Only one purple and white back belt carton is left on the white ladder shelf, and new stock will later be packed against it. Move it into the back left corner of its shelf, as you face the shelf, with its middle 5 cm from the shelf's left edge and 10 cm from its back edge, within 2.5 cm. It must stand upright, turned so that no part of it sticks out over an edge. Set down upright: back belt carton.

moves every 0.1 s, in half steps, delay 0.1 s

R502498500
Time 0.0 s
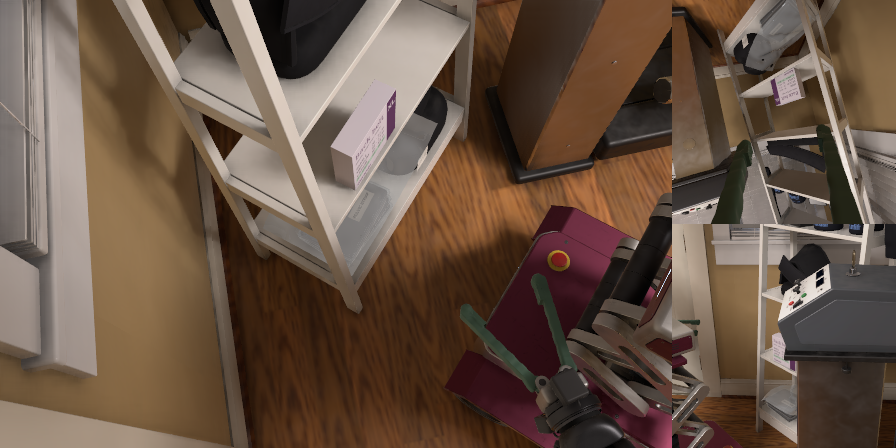C568 R540722309461520590408497461096e575625225

R501502504496504503500
R498506512492512503500
R493510523487520506500
R491514536483526509500
R492518542481530509500
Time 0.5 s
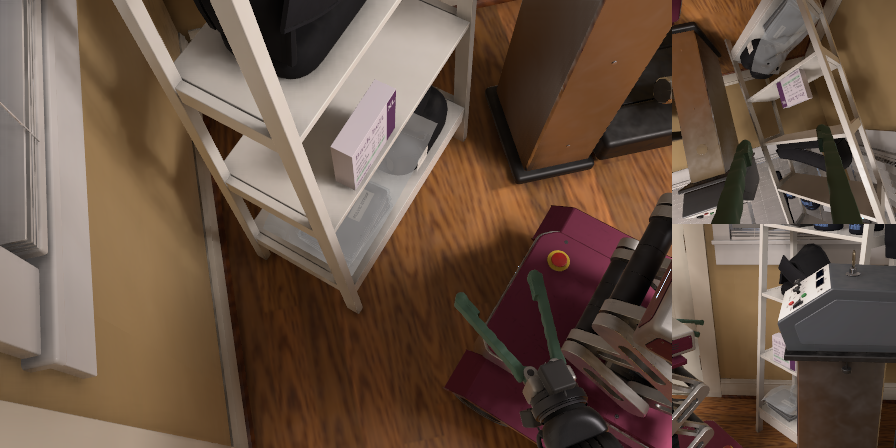C568 R539723313471525592404491472096e570623228

R492518546479530509500
R491518548477528511500
R491520548478528513500
R489520548480528515500
R489518548480526515500
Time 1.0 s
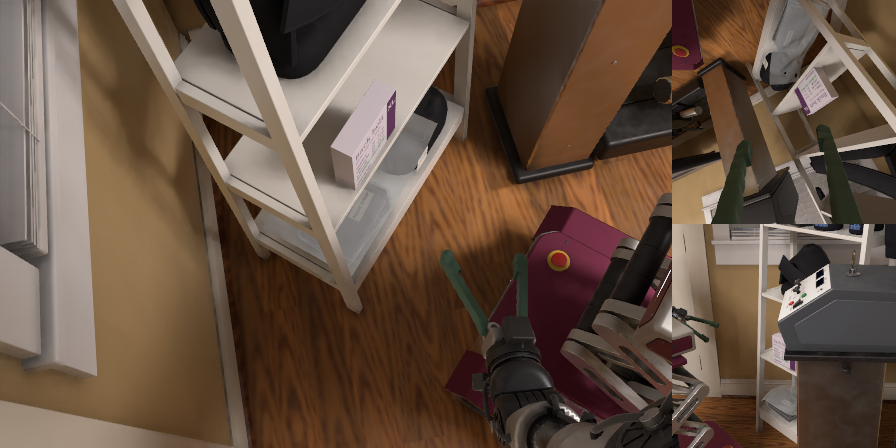C568 R536729326493542591403478502096e556618244

R488516546478524517500
R488516546476524518500
R489514548476524518500
R488514546479524519500
R490514544479522519500
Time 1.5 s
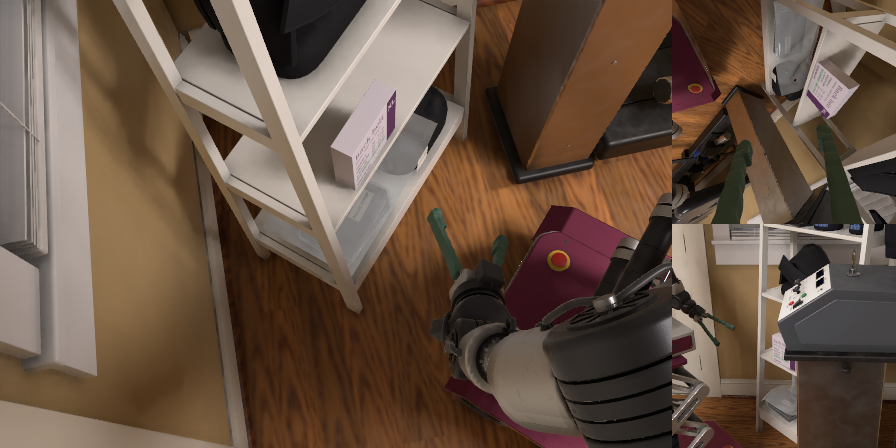C568 R532734340505559580411466531096e547612261

R488516544477522520500
R490516544477522520500
R492516544477520520500
R492516542475520520500
R494516541474520518500
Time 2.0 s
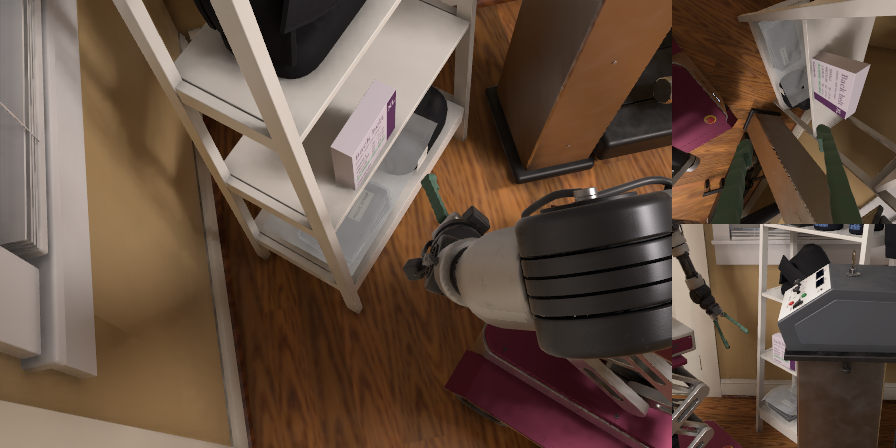C568 R529739352508576564427461556096e541606278

R496518543474518518500
R496520543473518520500
R498520541473516520500
R500520540470514518500
R504522540470514518500
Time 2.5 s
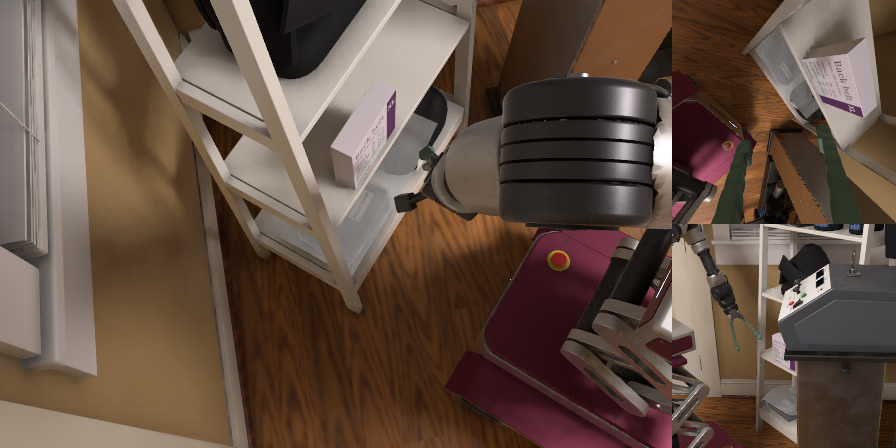C568 R527744364503591542445467577096e539603298

R504522542471512520500
R504520542471510522500
R504518544471508524500
R505516546473508526500e530520641
R505516546474506528500e533530633
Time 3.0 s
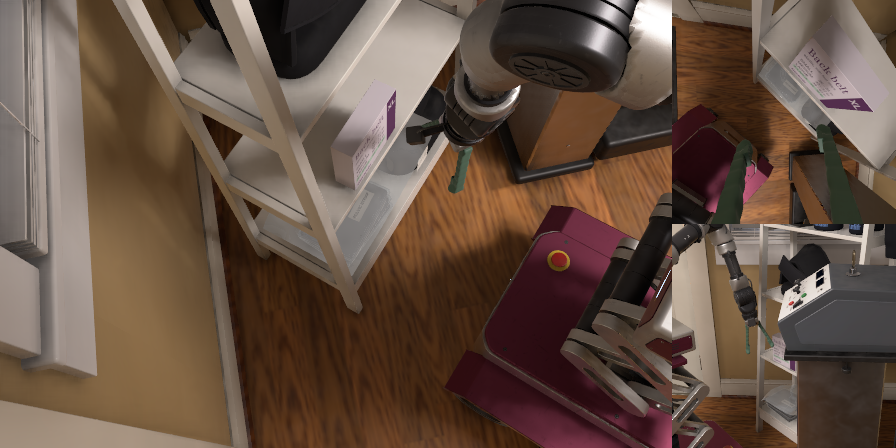C568 R526749378487598516460480589096e542602330

R507514548476504530500e539536632
R507512551478504531500
R505510550479502533500
R503508552481500535500
R499508551483500535500
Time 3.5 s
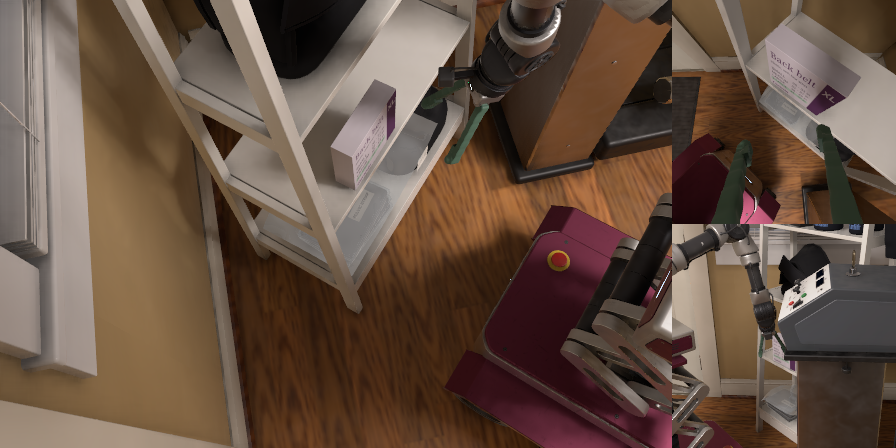C568 R526753392459591497468488594096e552608360

R495506549483498533500
R487504552481498533500
R482502555481496533500
R479500550482494531500
R480498545483492525500
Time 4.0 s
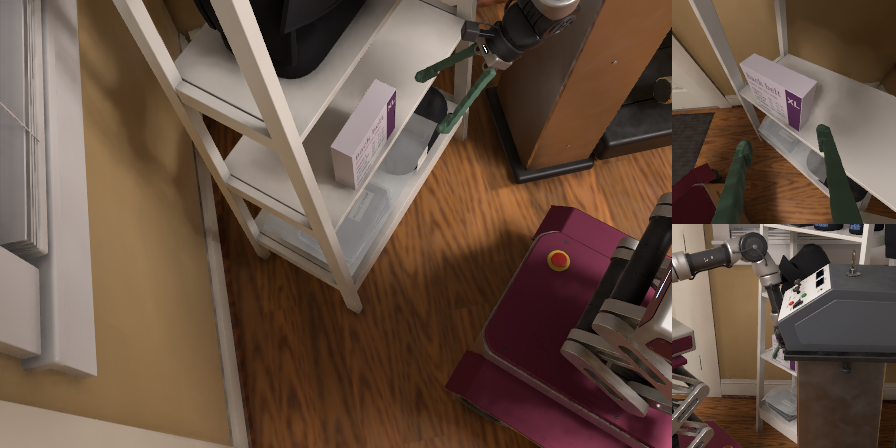C568 R523754408434573482468495595096e569622384

R487496536486492518500
R494496525490494514500
R498496512493498509500
hold
hold
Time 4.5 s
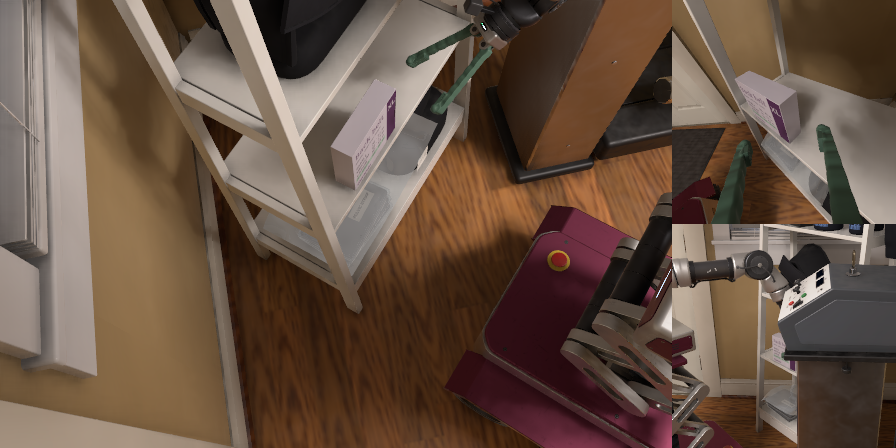C568 R520754415427562471463501593096e577635392

hold
hold
hold
R504498497
R506496497
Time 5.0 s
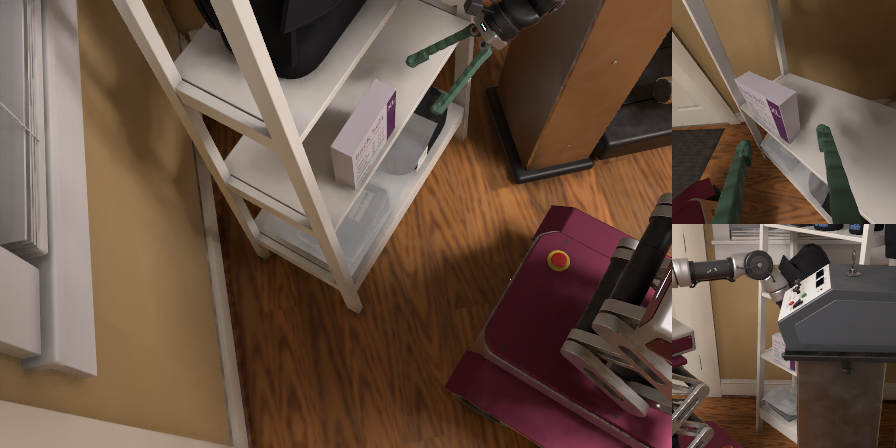C568 R520754415427562471464500593096e577635392

hold
hold
R499500496500498500500
R487506492502490500500
R470512486502480500500
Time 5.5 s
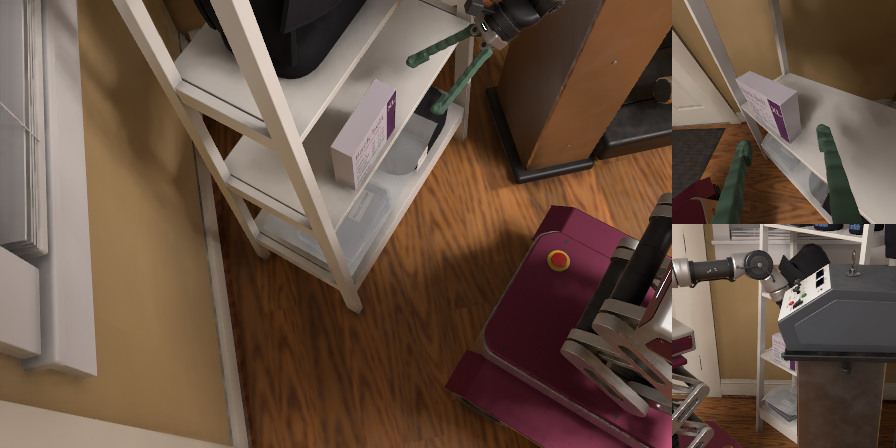C568 R520754415427562470462500593096e577635392

R451518483500472498500
R441524482502468498500
R445524480502468500500
R450520477502470500500
R458516474502474500500
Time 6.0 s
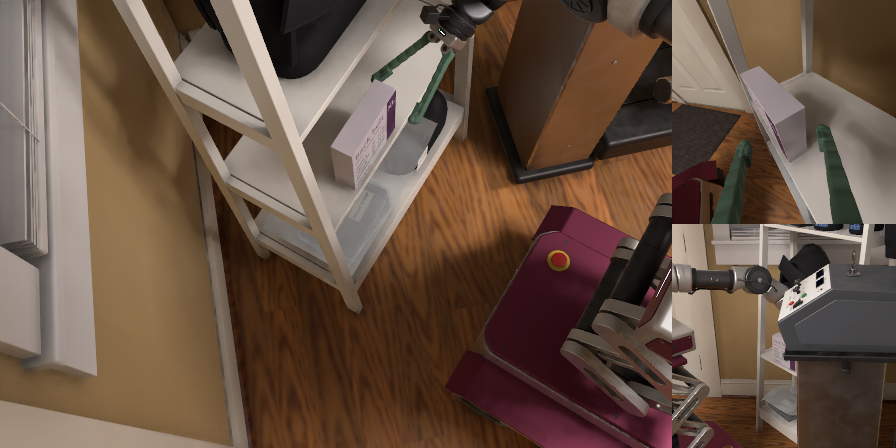C568 R506760411439563451438500578096e571651388

R465512469502480500500
R477508467502486500500
R489502469500490500500
R499498476500494500500
R506496483
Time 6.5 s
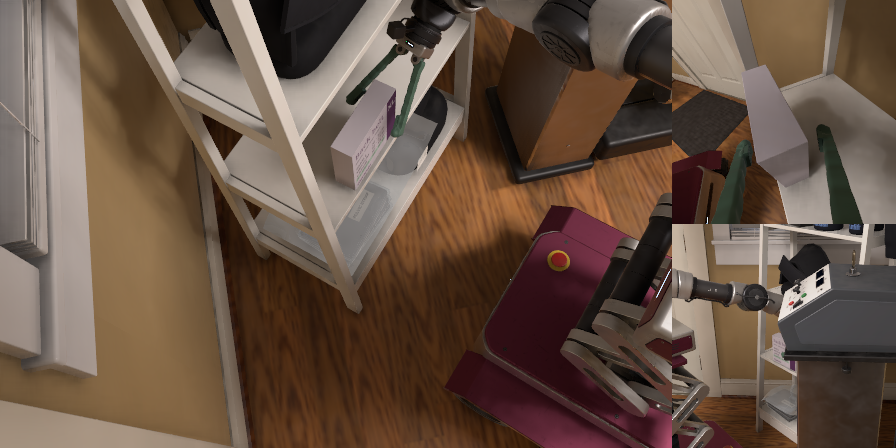C568 R497764405449564442425501567096e570669383

hold
hold
hold
R511490490500500500460
R511490490500500500460
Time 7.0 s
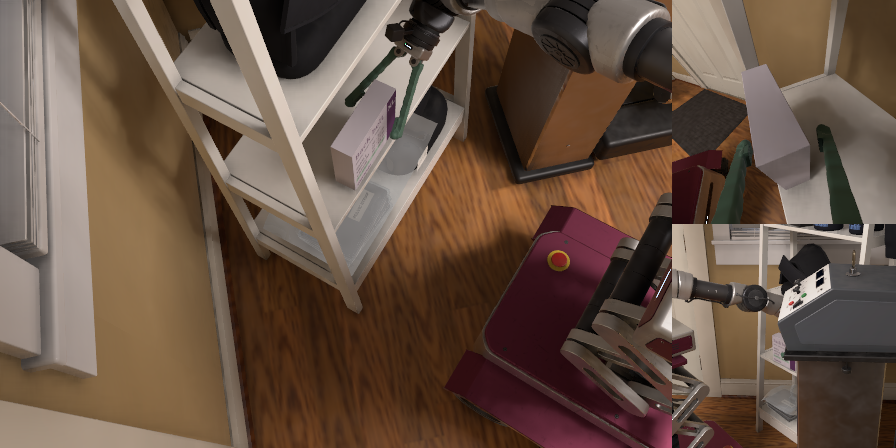C568 R496764404450564442425501566096e570670382

R510492488500500500460
R510492488500500502460
R510492488502500502460
R512492488502502500490
R507490491500506500490
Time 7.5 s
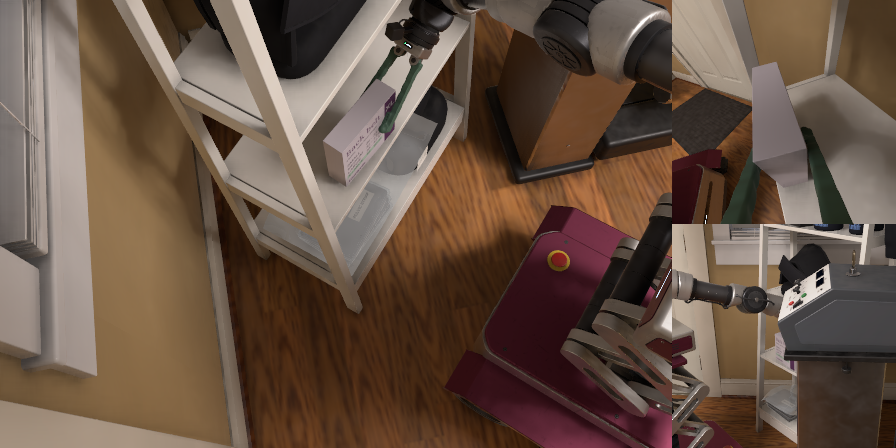C568 R497764405450564442425500566047e571671382

R501486496502510502490
R501480490504514501490
R495476477502514500500
R492480473500512500500
R496488484
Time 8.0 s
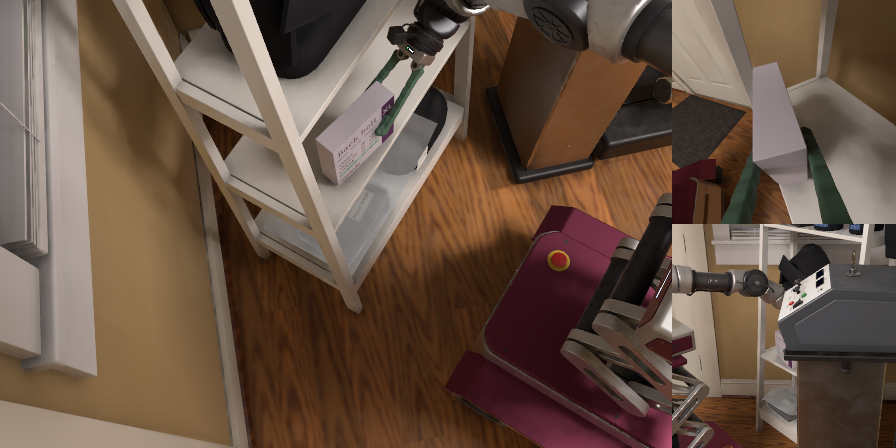C568 R495761402443565449432499574046e565657382

R501492494
hold
hold
R495494493498510500500
R482494488498522500500
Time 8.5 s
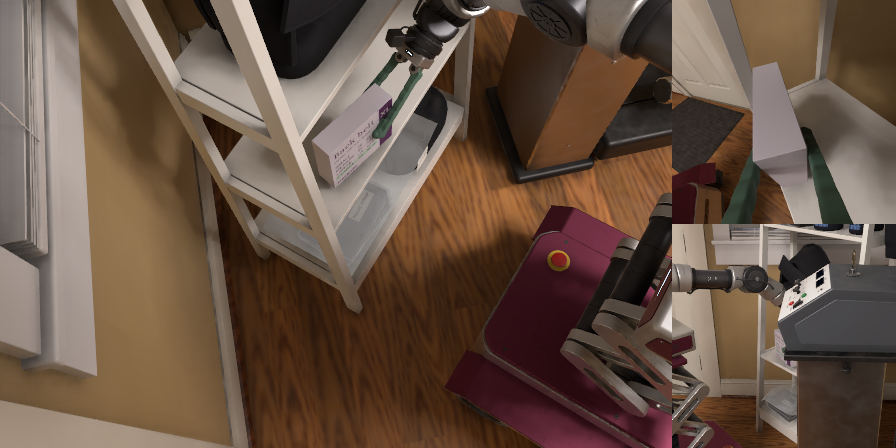C568 R494761401442565450434499575046e563653381

R474496486500528500500
R469496484500532500500
R467496483500534500500
R467496483500534500500
R469494482500534500500
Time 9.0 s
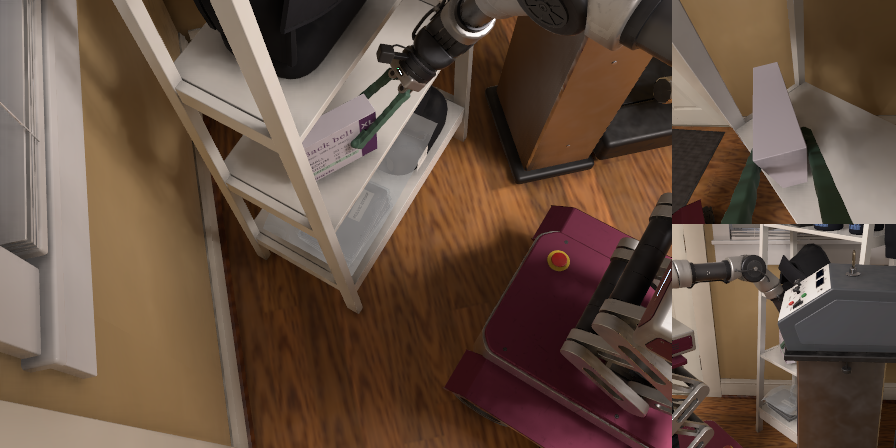C568 R485761397430565469459499591046e559644378

R469496480498536500500
R469496480498536500500
R469496482500534500500
R469494480500534502500
R469496478500534502500
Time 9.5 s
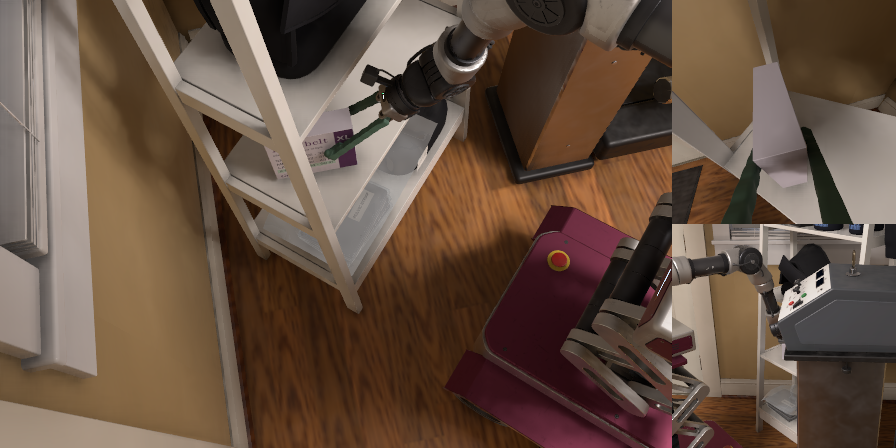C568 R475761393424565494492500600046e555637372

R469498482500534500500
R469498482500534500500
R469496480500534500500
R469496480500536500500
R469496482502536500500
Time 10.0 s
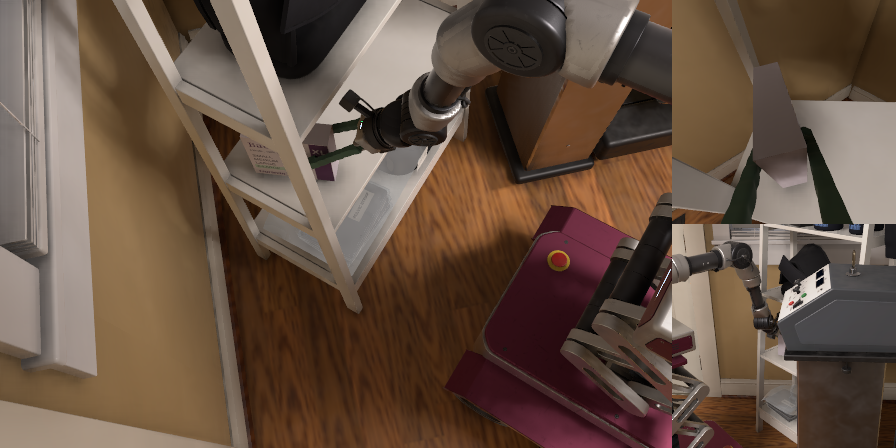C568 R466761389426565519525500597046e545635358

R469496482502534502500
R473496484500532502500
R476496487500526502500
R479502495502514500500
R480510501
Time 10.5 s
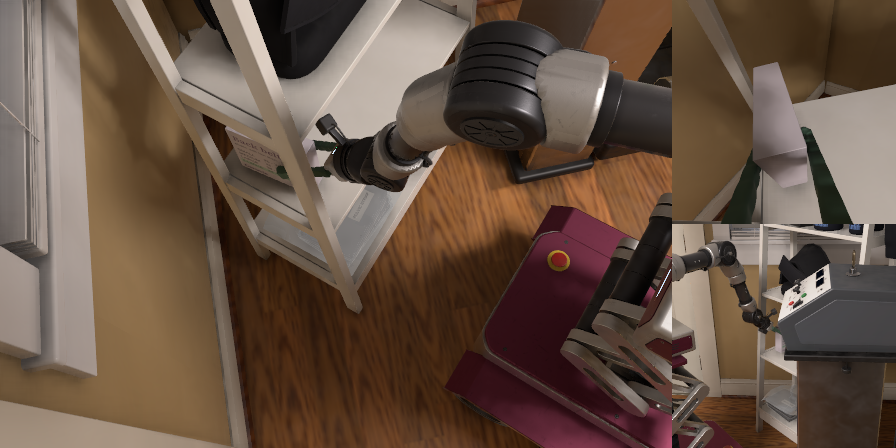C568 R458761385434565538550500586046e535637337

R486510502500500502500
R496508501
R502506500
hold
hold
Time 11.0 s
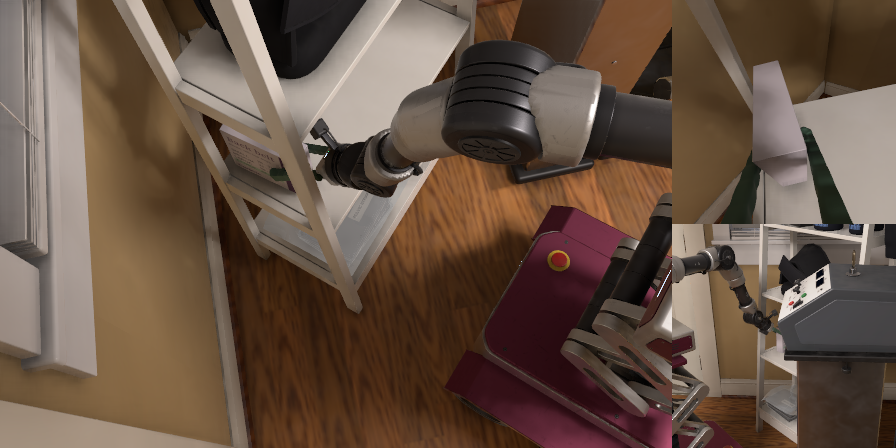C568 R455764385434564539551500586046e534642335

R502502502500502500526
hold
hold
hold
R512494496500496500500
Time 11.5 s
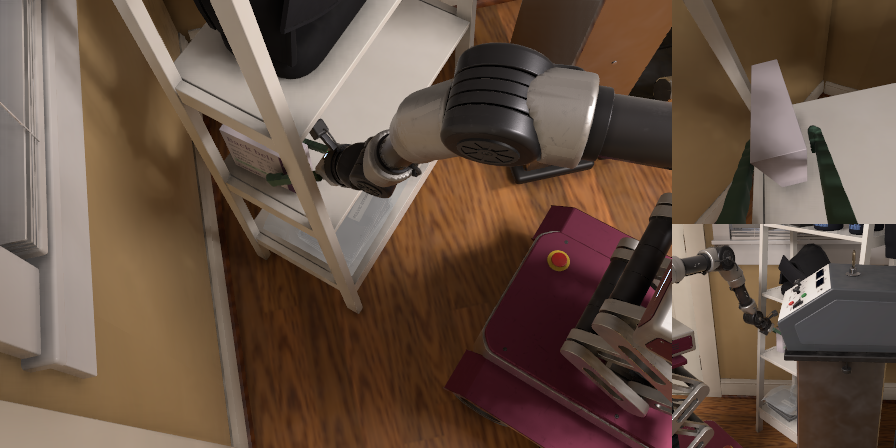C568 R455764386434564539552500586072e534643334

R529490490500490500500
R550484481500486500500
R568478470500484500500
R580474468500486500500
R587472473500490500500
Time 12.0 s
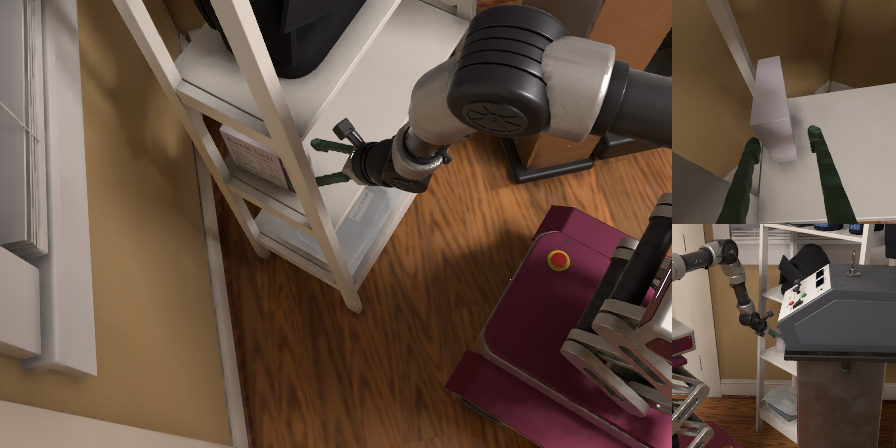C568 R467761381431564533542499591072e536635339

R589472485
R589470497500498500500
R580472511500498500524
R566476521
R543484518
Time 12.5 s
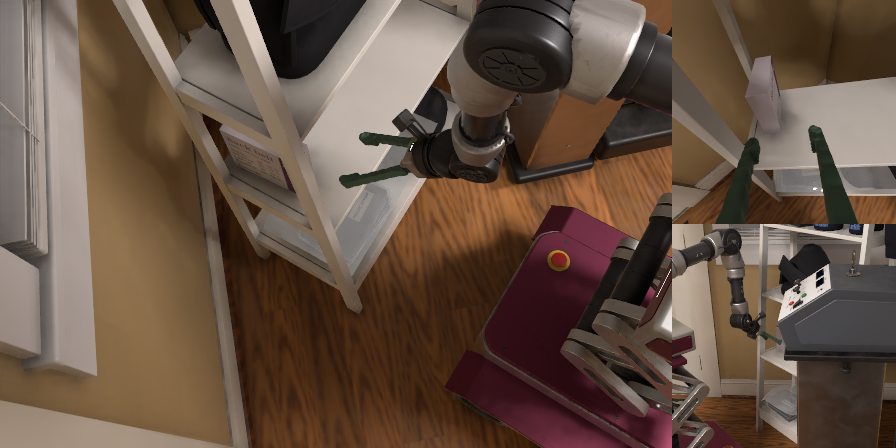C568 R490753380430564530539499592082e540624345

R520490509
hold
hold
hold
hold
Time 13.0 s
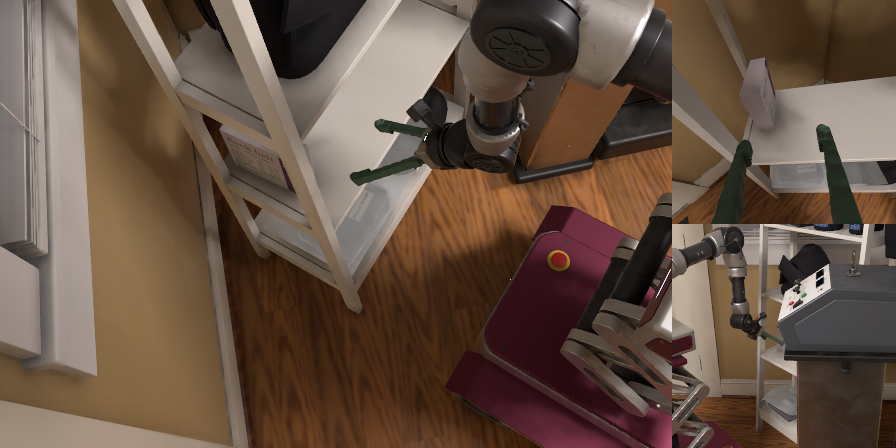C568 R494752382430564530539499592096e542622349

hold
hold
hold
hold
hold
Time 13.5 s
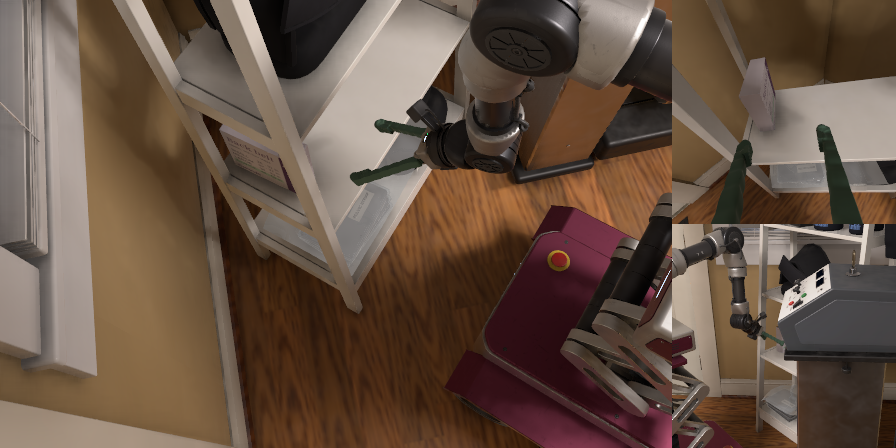C568 R494752382430564530539499592096e542622349

hold
hold
hold
hold
hold
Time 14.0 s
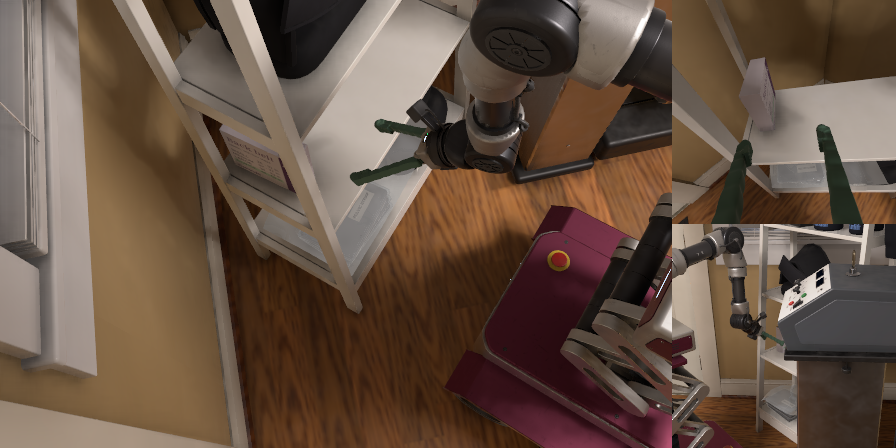C568 R494752382430565530539499592096e542622349

hold
hold
hold
hold
hold
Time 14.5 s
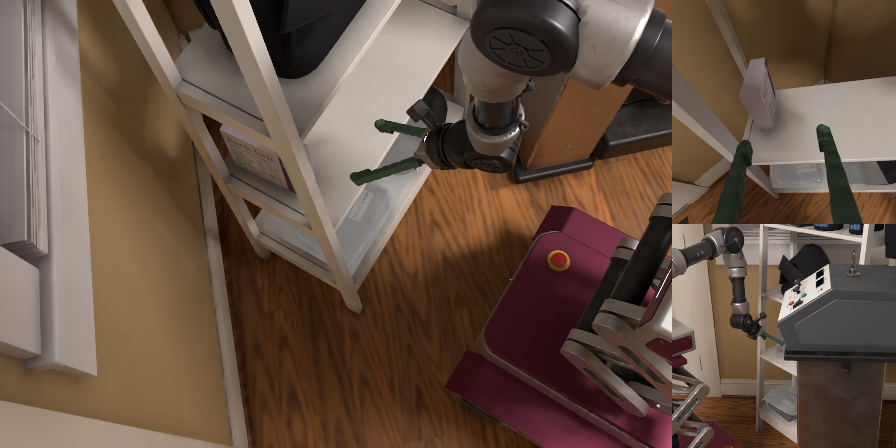C568 R494752382430565530539499592096e542622349

done
